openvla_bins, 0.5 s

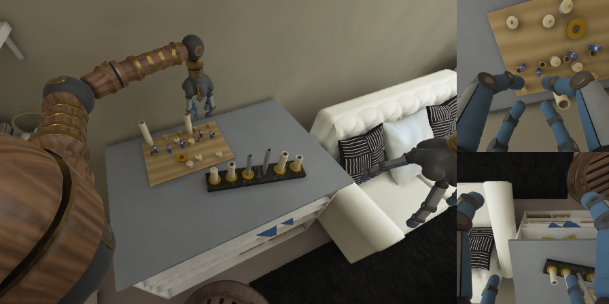R 520 104 599, 1 63 78, -93 -29 25, 195, tips 0 -110 179, 109 0 179, 0 109 179, -109 0 179. L -124 -189 948, 1 64 77, -58 63 -52, 45, tips 0 33 179, 32 0 179, 0 -32 179, -32 0 179. Base. Head 22 50. Camera 806, 0 -64 -77

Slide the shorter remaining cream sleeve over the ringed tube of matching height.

128 128 128 128 128 128 255 128 128 128 128 128 128 128 128 128 128 128 128 67 110 162 128 128 128 60 128 128 128 128 128 128 128 128 128 128 128 128 128 128 128 128 128
